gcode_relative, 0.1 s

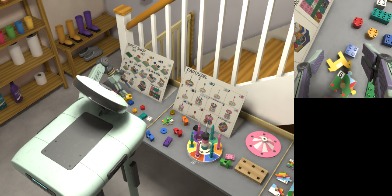R 680 338 99, 14 -58 -80, -97 -24 0, 73. Base. Camera -495 -733 1448, 59 45 -67, 56 -82 -6

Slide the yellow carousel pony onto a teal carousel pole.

G91 G1 X0.4 Y2.9 Z-4.4 A-2.8 B-0.8 C3.2 S73.1
